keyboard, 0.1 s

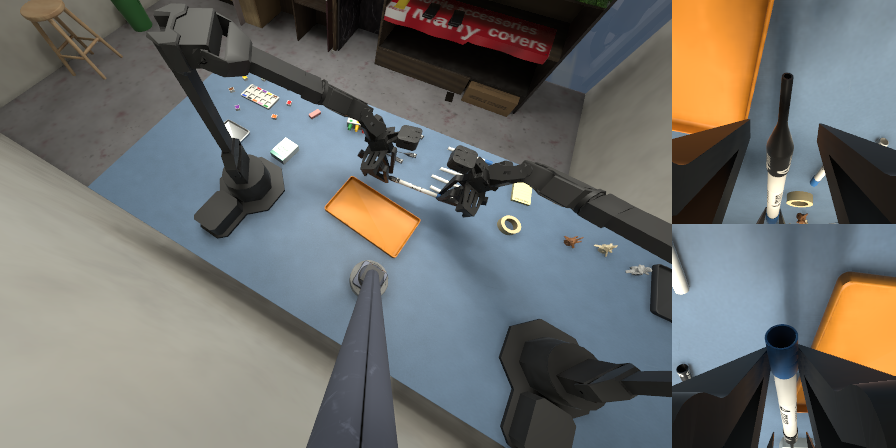R 286 543 294, -43 87 23, -44 1 -90, 13. L 151 547 362, 47 85 -25, 42 4 90, 34. Camera 642, 0 93 36, 100 0 0

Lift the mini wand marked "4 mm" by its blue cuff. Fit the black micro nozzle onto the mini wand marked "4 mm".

R> x4 L> a1 r1 s1 x1
